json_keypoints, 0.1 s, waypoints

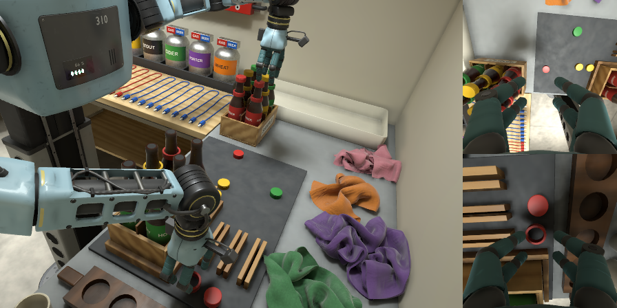R 489 -172 70, -1 -1 -100, -5 -100 1, 41, tips 19 -29 131, 19 28 131, -19 29 131, -19 -29 131. L 431 353 311, 0 0 -100, 6 -100 0, 42, tips 19 29 131, 19 -29 132, -19 -29 131, -19 29 131. Base. Camera 651 -456 608, -28 76 -59, 90 42 11
{"right": {"points": [490.0, -171.6, 190.1, 490.7, -142.2, 69.9, 488.0, -202.7, 70.4], "thumb": [18.7, -28.6, 131.2], "index": [18.6, 28.2, 131.5], "middle": [-18.6, 28.6, 131.3], "ring": [-18.6, -28.5, 130.9]}, "left": {"points": [430.7, 353.0, 430.7, 432.6, 321.6, 310.8, 428.6, 383.6, 310.6], "thumb": [18.8, 29.2, 131.4], "index": [18.6, -29.1, 131.5], "middle": [-18.6, -29.1, 131.1], "ring": [-18.6, 29.2, 131.3]}, "base": [0.0, 0.0, 0.000]}

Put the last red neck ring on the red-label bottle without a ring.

{"right": {"points": [489.5, -167.1, 179.4, 490.7, -137.2, 59.4, 489.0, -197.3, 59.4], "thumb": [18.7, -28.4, 131.2], "index": [18.6, 27.9, 131.4], "middle": [-18.6, 29.1, 131.2], "ring": [-18.6, -28.3, 130.9]}, "left": {"points": [430.0, 352.0, 431.0, 431.5, 321.6, 310.9, 428.5, 382.7, 311.0], "thumb": [18.8, 29.4, 131.4], "index": [18.6, -29.1, 131.6], "middle": [-18.6, -28.9, 131.1], "ring": [-18.6, 30.2, 131.3]}, "base": [-0.4, 0.2, 0.000]}
